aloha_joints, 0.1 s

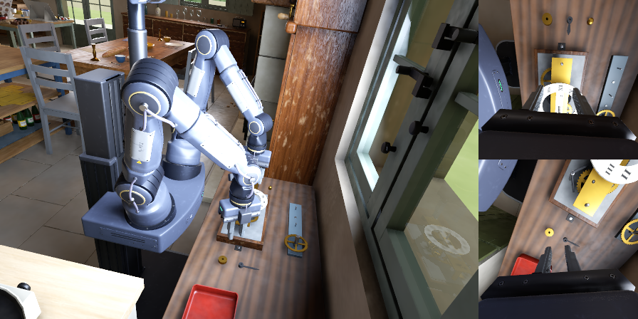R joints -4 16 5 124 -29 47 -93, 351 -192 128, 0 0 -100, 84 55 0, 26. L joints -58 28 -39 119 -3 46 111, 354 95 142, 0 1 -100, 100 -3 0, 58. Torso joints 465. Base. Camera 404 -833 750, -10 86 -50, 98 18 12
[-1.007, 0.486, -0.688, 2.081, -0.045, 0.800, 1.935, 0.52, -0.072, 0.275, 0.081, 2.169, -0.515, 0.820, -1.625, 0.23, 0.465, 0.000, 0.000, 0.000]

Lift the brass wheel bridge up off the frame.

[-1.012, 0.547, -0.597, 2.006, -0.020, 0.827, 1.863, 0.52, -0.136, 0.276, 0.010, 2.169, -0.492, 0.810, -1.191, 0.23, 0.465, 0.000, 0.000, 0.000]
